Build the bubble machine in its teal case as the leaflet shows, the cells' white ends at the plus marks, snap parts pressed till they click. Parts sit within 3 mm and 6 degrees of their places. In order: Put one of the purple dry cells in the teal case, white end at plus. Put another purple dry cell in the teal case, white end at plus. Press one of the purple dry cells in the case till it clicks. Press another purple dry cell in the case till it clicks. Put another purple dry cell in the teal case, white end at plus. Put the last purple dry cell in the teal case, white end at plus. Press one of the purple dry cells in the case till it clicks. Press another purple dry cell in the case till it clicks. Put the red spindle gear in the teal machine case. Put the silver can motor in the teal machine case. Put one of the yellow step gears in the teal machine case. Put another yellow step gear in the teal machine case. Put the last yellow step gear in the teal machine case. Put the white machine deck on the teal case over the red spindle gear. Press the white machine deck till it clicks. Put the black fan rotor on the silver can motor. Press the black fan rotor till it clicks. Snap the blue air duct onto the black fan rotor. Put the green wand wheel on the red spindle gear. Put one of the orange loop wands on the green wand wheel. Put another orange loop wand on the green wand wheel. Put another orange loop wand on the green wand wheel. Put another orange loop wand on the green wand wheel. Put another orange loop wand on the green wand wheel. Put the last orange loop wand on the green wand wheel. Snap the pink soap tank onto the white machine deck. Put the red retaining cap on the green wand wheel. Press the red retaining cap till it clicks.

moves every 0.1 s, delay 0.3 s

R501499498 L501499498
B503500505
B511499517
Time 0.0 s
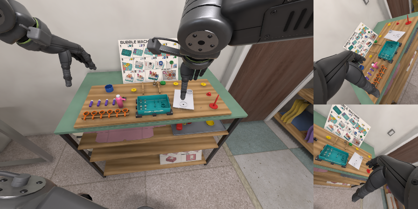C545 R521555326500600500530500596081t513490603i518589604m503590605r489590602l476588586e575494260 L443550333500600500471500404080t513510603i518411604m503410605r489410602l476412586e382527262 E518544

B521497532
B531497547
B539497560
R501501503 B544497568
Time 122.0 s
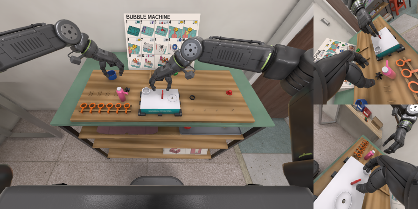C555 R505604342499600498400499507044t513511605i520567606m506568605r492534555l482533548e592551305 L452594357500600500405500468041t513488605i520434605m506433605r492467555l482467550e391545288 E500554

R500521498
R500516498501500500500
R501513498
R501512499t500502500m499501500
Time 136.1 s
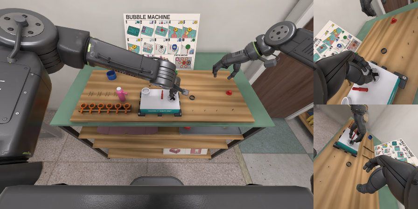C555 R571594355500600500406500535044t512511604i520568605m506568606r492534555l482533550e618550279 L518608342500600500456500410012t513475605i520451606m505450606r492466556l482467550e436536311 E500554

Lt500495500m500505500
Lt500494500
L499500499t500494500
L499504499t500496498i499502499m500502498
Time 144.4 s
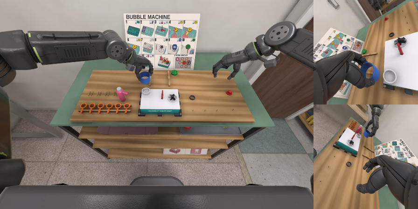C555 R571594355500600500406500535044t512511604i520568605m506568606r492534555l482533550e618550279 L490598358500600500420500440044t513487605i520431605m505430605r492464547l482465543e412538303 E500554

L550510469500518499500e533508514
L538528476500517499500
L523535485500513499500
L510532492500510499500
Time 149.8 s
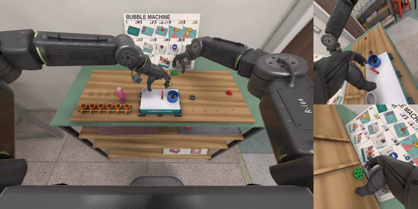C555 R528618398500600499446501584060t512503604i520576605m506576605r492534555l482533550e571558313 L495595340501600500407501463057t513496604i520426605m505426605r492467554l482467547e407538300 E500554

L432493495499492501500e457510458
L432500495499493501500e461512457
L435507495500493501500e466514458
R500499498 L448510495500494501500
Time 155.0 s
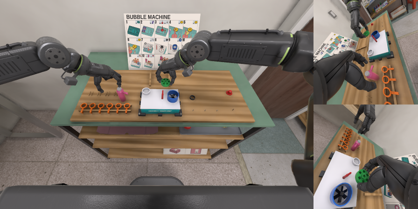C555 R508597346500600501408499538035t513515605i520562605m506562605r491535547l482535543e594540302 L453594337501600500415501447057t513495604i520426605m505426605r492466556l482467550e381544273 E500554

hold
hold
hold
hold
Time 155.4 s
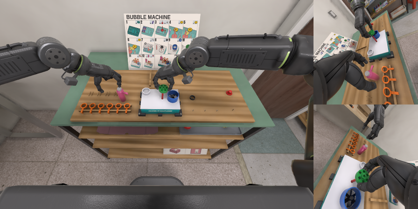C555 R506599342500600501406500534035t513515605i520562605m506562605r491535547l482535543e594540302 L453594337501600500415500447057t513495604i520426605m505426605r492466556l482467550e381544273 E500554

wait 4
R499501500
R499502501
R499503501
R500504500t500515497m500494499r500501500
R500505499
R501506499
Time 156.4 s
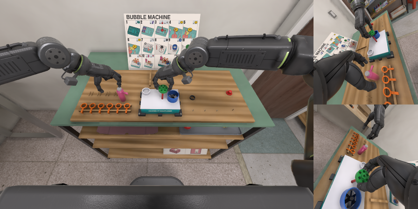C555 R506599342500600500406500534035t513515605i520562605m506562605r491535547l482535543e594541303 L453594337501600500415500447057t513495604i520426605m505426605r492466556l482467550e381544273 E500554

hold
hold
hold
hold
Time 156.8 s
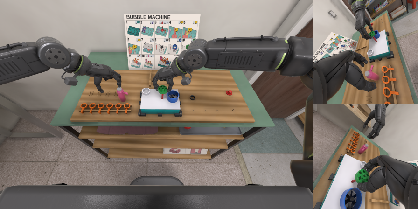C555 R506601342500600500406500534035t512515604i520562605m506562605r491536547l482535543e594542303 L453594337501600500415500447057t513495604i520426605m505426605r492466556l482467550e381544273 E500554

R500505499498500500500
R500510499497501500500
R500513500496501500500
R500511500
R501507499
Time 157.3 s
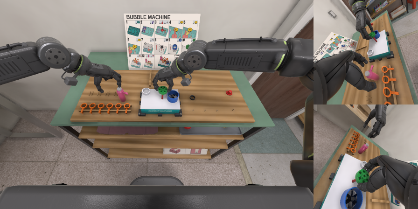C555 R506602342500600499406500534035t512515604i520562605m506562605r491536547l482535543e593542303 L453594337501600500415501447057t513495604i520426605m505426605r492466556l482467550e381544273 E500554

hold
hold
Rt502514497i499491498
hold
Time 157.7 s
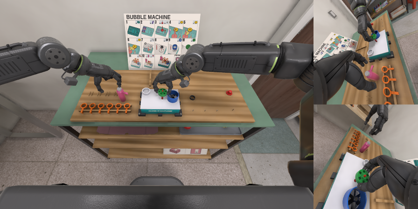C555 R506606342500600496406501535035t512515604i520562605m506562605r491536547l482535543e593544304 L453594337501600500415500447057t513495604i520426605m505426605r492466556l482467550e381544272 E500554

hold
R500500499t501508499i499496499m500497499 L502503499500503500500t500493500i500506500m500506500
Rt500501500i500501500m500501500 L505507498501507500500t500488500i500511500m500511500
Rt500499500i500501500 L509513497501512500500t500487500i500512500m500512500
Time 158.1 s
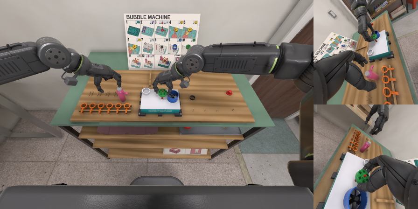C555 R506606342500600496406501535034t512515604i520562605m506562605r491536547l482535543e593544304 L453594337501600500415501447057t513495604i520426605m505426605r492466556l482467550e381544273 E500554

R501500499t500499500i500502500m500502500 L512519497502517500500t500489500i500512500m500512500
Rt500498500i500502500m500502500 L514523496502520499500t500490500i500512500m500512500
R502499499t500498500i500503500m500503500 L515525496502522499500t500491500i500505500m500505500
R505491500t500496500i500504500m500505500r500500501l500499503 L516526496502523498500t500498500i500505500m500505500
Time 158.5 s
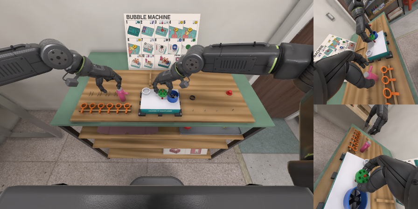C555 R506606342500600496406501535038t512513604i520564605m506563606r491536547l482535543e593544304 L454597337501600501411501455033t513484604i520438605m505437605r492466556l482467550e382545275 E500554

R512481501t500498500r500498505 L516526496502524498500t500497500e513512520
R525472504t501499500r500499504l501498505 L516526496502524498500t500498499i500503499m500502499
R538467506m499500500l500500503 L516526496502523499500t501484495i499508497m500508497r500500498l500500498
R549469507501500500500r500500502l500500501 L516526496502522499500t500499500i500501500m500501500r499500500l500500499
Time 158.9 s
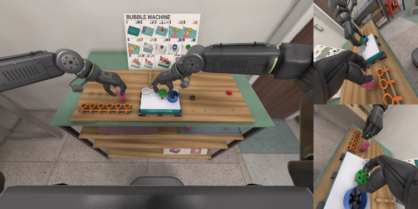C555 R507605342500600496406501535045t512511604i520568605m506568606r491536548l482535544e594544303 L459605336502600502402503479017t513476604i520447606m505446605r492466556l482467550e385550280 E500554

R556473509l500500501 L515524496501521499500t501490497i499505499m500505498r500500499l500500499
R560481510501500500500r500500502e529502473 L512519497501518499500t499506502i500496501m500497501r500500501l500500501
R563487510l500500501e527504473 L508514498501513499500m500497501e511509512
R564493510501500500500r500500502l500500501e524507475 L505508498
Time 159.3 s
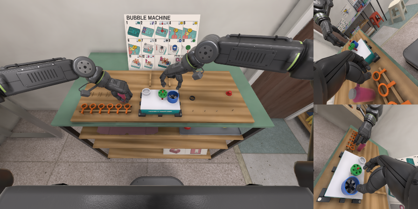C555 R519596345500600497406501535046t513510604i520569605m505569606r491535552l482534547e603543296 L464615335505600503400504505004t513468603i520451604m505451604r491466555l482467549e389555287 E500554

R564497510e521508477 Lt500503501
R565501510501501499500e518508479 L501500498500501500500
R564503511r500499501e515509481
R562505511501501499500e512508484
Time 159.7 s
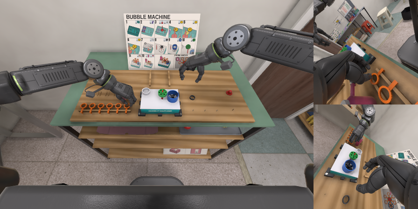C555 R539591349499600498406500535046t513510604i520569605m505569606r492534554l481534549e612544287 L467619334506600503402505520011t512472604i520449605m505448605r492466556l482467550e392556289 E500554

R558506510
R547506507501500500500
R534505505
R519502502
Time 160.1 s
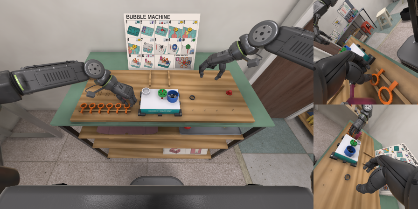C555 R557591353499600499407500536046t513510604i520569605m505569606r492534556l482534549e616546282 L467619334506600503402505520012t512473604i520448605m505448605r492466556l482467550e392556290 E500554

hold
hold
R500500499
hold
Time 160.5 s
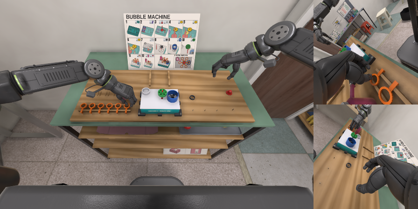C555 R571593355499600500407499536046t513510604i520569605m505569606r492534556l482534549e618548279 L467618334506600503402505520012t512473604i520448605m505448605r492466556l482467550e392556290 E500554

hold
R500499499
hold
R499499500 L498500499
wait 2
R499499499
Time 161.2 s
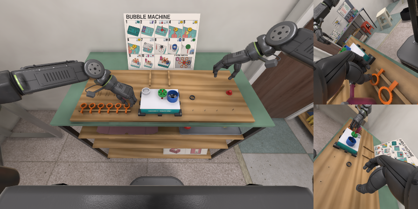C555 R571593355499600500407499536046t513510604i520569605m505569606r492534556l482534549e618548279 L467619334506600503402505520012t512473604i520448605m505448605r492466556l482467550e392556290 E500554

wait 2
L499505499
L499511500
L499514500
L499512500
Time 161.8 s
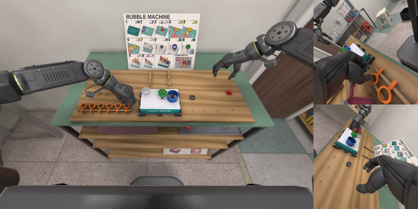C555 R571593355499600500407499536046t513510604i520569605m505569606r492534556l482534549e618548279 L466619334506600503402505520012t512473604i520448605m505448605r492466556l482467550e392557289 E500554

L499508499
hold
hold
hold
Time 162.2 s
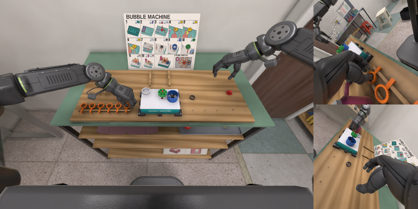C555 R571593355499600500407499536046t513510604i520569605m505569606r492534556l482534549e618548279 L466623335506600503402505520012t512473604i520448605m505448605r492466556l482467550e392559290 E500554

L500500499t500497500i500501500m500502500
L500501499t500495500i500503500m500504500
Lt500495500m500504500
L500501499t500495500i500504500m500504500
Lt500496500i500504500m500504500
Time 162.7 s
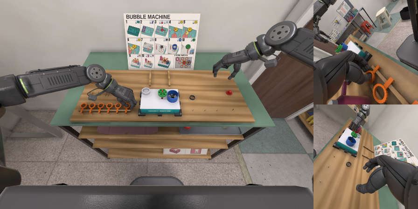C555 R571593355499600500407499536046t513510604i520569605m505569606r492534556l482534549e618548279 L466624335506600503402505520010t512472604i520449605m505449605r492466556l482467550e392559290 E500554

Lt500496500i500504500m500499500
Lt500499500i500504500m500499500
Lt500498499i500501500m500502499
Lt501493498i499502499m500505499r500500498l500500499
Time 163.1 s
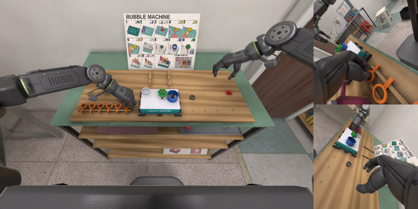C555 R571593355499600500407499536046t513510604i520569605m505569606r492534556l482534549e618548279 L466624335506600503402505520001t513467605i520453605m505453605r492466556l482467550e392559290 E500554

L500498499t501492497m500505498l500500498
L502491500i499503498r500500497l501500498
L506482502500498500500t500495499i500503499m500503499l501500498
L517473508500492500500t500496499r500500498l500500498
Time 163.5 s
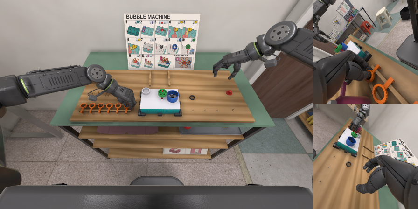C555 R571593355499600500407499536046t513510604i520569605m505569606r492534556l482534549e618548279 L466624335506600503402505520000t513465604i520454605m505453605r492466555l482467549e392559290 E500554

L529467513500486500500r500500498l500500498e512481513
L540464518500482500500r500499498e519476518
L545461520500480499500e526472522
L548461521500479499500t501494498m500503499l500499499
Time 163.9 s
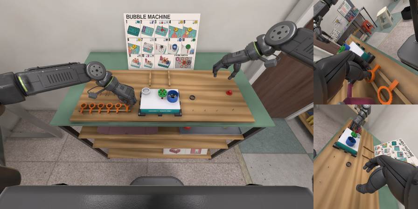C555 R571593355499600500407499536046t513510604i520569605m505569606r492534556l482534549e618548279 L469618336506600503401505516000t513466605i520454605m505453605r492467552l482467547e394556292 E500554

L549463522501478499500t501493498i499503499m500504499r500499499
L550471523501478500500t501492497i499504498m499505498l500499499
L550480523501480500500r500499498
L542490520501483500500i499504499l500500499
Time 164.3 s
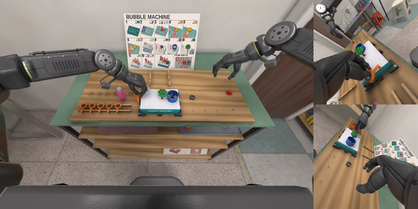C555 R571593355499600500407499536046t513510604i520569605m505569606r492534556l482534549e618548279 L484606343505600504400505493000t513465605i520454605m506454606r492466550l482466545e403546299 E500554

L532498514501488499500m500504498e531487513
L518501508501493499500
L508501503
Lt501494498m500503499
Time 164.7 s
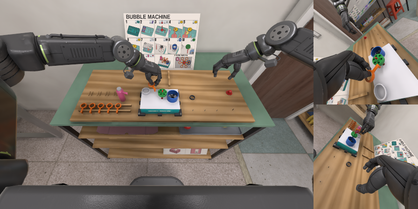C555 R571593355499600500407499536046t513510604i520569605m505569606r492534556l482534549e618548279 L499600351503600505404505472000t513465604i520454605m505454605r492465548l482466544e415539305 E500554

Lt500495499i499503499m500502499r500500501
Ll500500501
hold
Lt501494498
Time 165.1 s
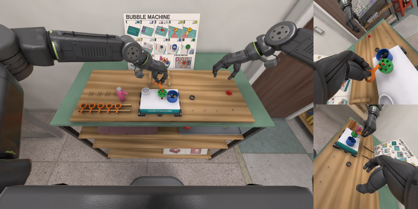C555 R571594355499600500407499536046t513510604i520569605m505569606r492534556l482534549e618548279 L503601353504600506406505468000t513465604i520454605m505454605r492465548l482466544e417538306 E500554

hold
hold
hold
hold
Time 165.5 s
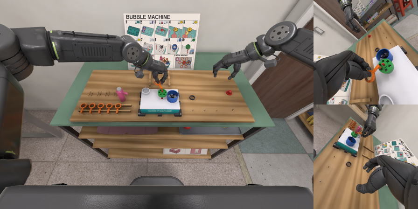C555 R571594355499600500407499536046t513510604i520569605m505569606r492534556l482534549e618548279 L503601353504600506406505468000t513466605i520454605m505454605r492465549l482466545e418538306 E500554

L497500499500500499500
L496501499
L496503499
L497504499
L499505499
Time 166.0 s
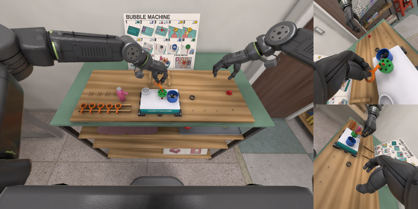C555 R571594355499600500407499536046t513510604i520569605m505569606r492534556l482534549e618548279 L502601353504600506406506468000t513466605i520454606m505454605r492465549l482466545e417539306 E500554

L499505499
hold
L499502499
hold
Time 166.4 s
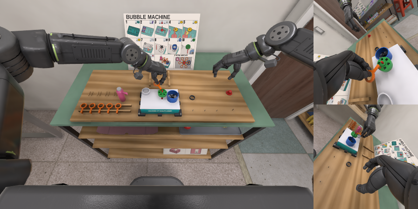C555 R571594355499600500407499536046t513510604i520569605m505569606r492534556l482534549e618548279 L502602353505600506406506468000t513466605i520454606m505454605r492465549l482466545e417540306 E500554

hold
hold
hold
hold
hold
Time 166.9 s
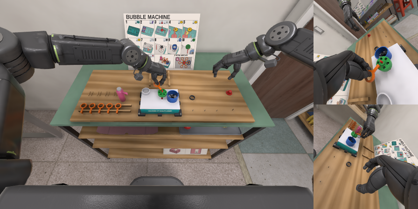C555 R571594355499600500407499536046t513510604i520569605m505569606r492534556l482534549e618548279 L502603353505600506406506468000t513466605i520454606m505454605r492465549l482466545e417540306 E500554

hold
L500501498499501500500
L500502498499502500500
hold
L499502499500500500500
L496501498500493500500
L493501497500485500500
L491499496500480500500
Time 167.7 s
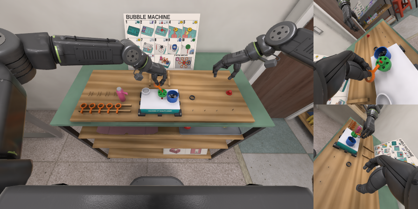C555 R571594355499600500407499536046t513510604i520569605m505569606r492534556l482534549e618548279 L502604353505600505405506469000t513466605i520454606m505454605r492465549l482466545e417541306 E500554

L491499494500478500500
L491499493500477500500t500493498e502480495
L492499492500477500500t500493497i499504498
L492499492499476500500t500492497m500503498l501500499
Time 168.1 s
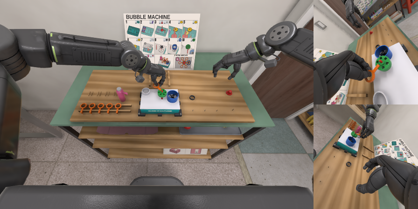C555 R571594355499600500407499536046t513510604i520569605m505569606r492534556l482534549e618548279 L500604352504600505411506454000t513466605i520454606m505454605r492465549l482466545e417534305 E500554

L493499493500476500500r499500499
L493499493500476500500
L493499492500476500500
L494499492500476499500
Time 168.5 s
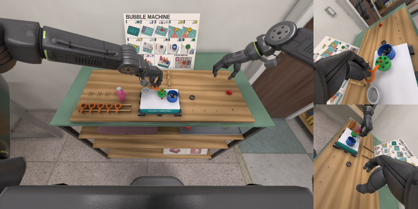C555 R571593355499600500407499536046t513510604i520569605m505569606r492534556l482534549e618548279 L497604350502600506426505433000t512465604i519454605m505454605r492465549l482466545e416531304 E500554

L495499491500476499500
L495499491501477500500e508500504
L495500490500477500500e511498504
L496499490500477500500
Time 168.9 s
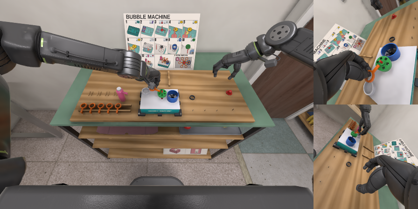C555 R571593355499600500407499536046t513510604i520569605m505569606r492534556l482534549e618548279 L496604348501600506447505415000t512465604i519454605m505454605r491465549l482466544e416532304 E500554

L497500490500478500500
L498499493500484501500
Lt501494498i500503499m500503499
Lt501495498
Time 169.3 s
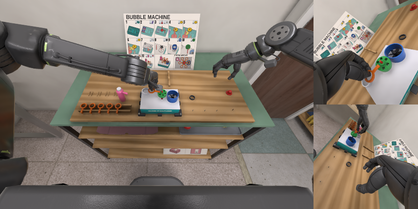C555 R571594355499600500407499536046t513510604i520569605m505569606r492534556l482534549e618548279 L494604345499600506471505404000t512465604i519454605m505454605r491465549l482466544e419532305 E500554

Lr500500501l500500501
hold
hold
L498502499500500494500t500497500i500501500m500501500
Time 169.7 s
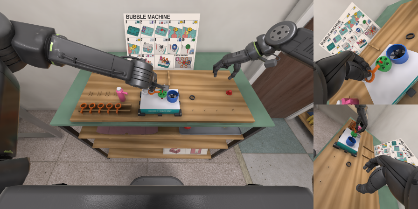C555 R571593355499600500407499536046t513510604i520569605m505569606r492534556l482534549e618548279 L494604344498600506482505402000t513466604i520454605m506454605r491465549l482466544e421532306 E500554

L497504498500500489500t500499500i499500500m500499500r500500499l500500499
L497504498501500489500t500501500i500499500
L497502499t500502500i500498500m500498500
Lt500502500i500498500m500498500
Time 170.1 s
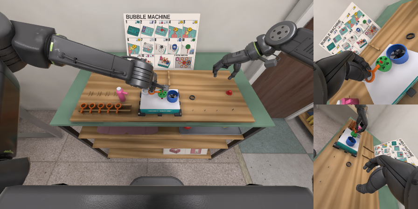C555 R571593355499600500407499536046t513510604i520569605m505569606r492534556l482534549e618548279 L494604344501600505482506402000t513466605i520454605m506454606r491465550l482466545e419533305 E500554

L500497499500500500500t500503500i500497500m500497500
L501488499500500506500t500505500i500497500m500496500r500501502l501501502
L500478499499501510500i500497500m500497500r500501504l501502503
L496475498500505510500r500501503l501501504e506475495
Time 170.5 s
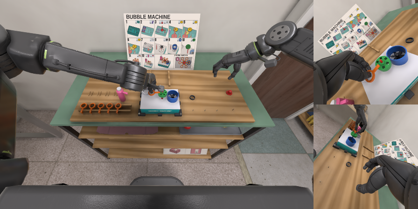C555 R571593355499600500407499536046t513510604i520569605m505569606r492534556l482534549e618548279 L494605344508599506483508402004t512468605i520452605m506451605r491465549l481466544e416535305 E500554

L491479496500510506500
L484485495500516503500r500500502l500500502
L478490494500521501500
L475495494500524500500r500500502l500500501
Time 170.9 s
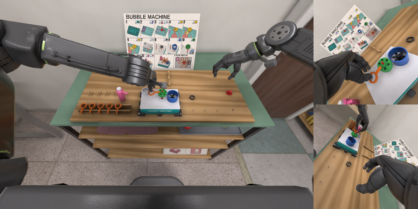C555 R571593355499600500407499536046t513510604i520569605m505569606r492534556l482534549e618548279 L494600344501600506481506402011t512472605i520449605m506448605r491466552l482468547e418530304 E500554

L474501494500525500500r500500502l500500501
L475506494500525500500e468505480
L477510494501525500500e472504481
L478513494500525500500
